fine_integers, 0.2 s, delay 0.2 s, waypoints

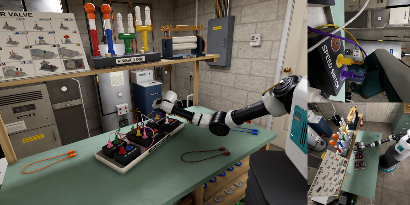R 592 -610 97, -9 -71 -70, 98 -17 5, 16, tips 15 25 124, 15 68 126, 6 44 74, -10 40 66, -21 40 59. Base. Camera 357 489 547, 24 -92 -32, -97 -23 -6
59230,-60974,9687,19226,15815,-7623,1603,1522,2489,12424,1547,6833,12559,590,4351,7365,-994,4023,6588,-2113,3956,5871,0,0,0

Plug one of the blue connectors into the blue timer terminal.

59374,-60750,9893,19286,15769,-7537,1671,1532,2444,12407,1534,6821,12574,616,4374,7376,-995,4023,6589,-2151,3965,5845,-30,-32,0
